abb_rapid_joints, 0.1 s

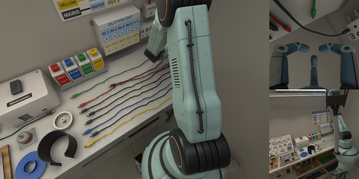R joints 22 40 114 54 -46 -44, 498 -375 119, 37 -80 -47, 57 -20 80, 27, tips 0 -22 133, 18 11 133, -19 10 133. Torso joints 307. Base. Head -32 58. Camera 28 174 695, 45 -28 -85, -53 -85 0
MoveAbsJ [22.2,39.8,113.7,54.1,-46.4,-43.8], vmax, fine, tool0;
g_MoveTo 27.2;
Set_thumb [0.0,-22.0,132.7];
Set_index [18.4,11.2,132.6];
Set_middle [-18.5,10.3,132.9];
Set_torso [307.1];
Set_base [0.0,0.0,0.0];
Set_head [-31.9,57.9];

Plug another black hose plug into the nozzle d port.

MoveAbsJ [21.4,39.2,112.7,62.2,-44.3,-36.6], vmax, fine, tool0;
g_MoveTo 27.7;
Set_index [18.3,11.2,132.7];
Set_base [0.2,0.0,0.0];
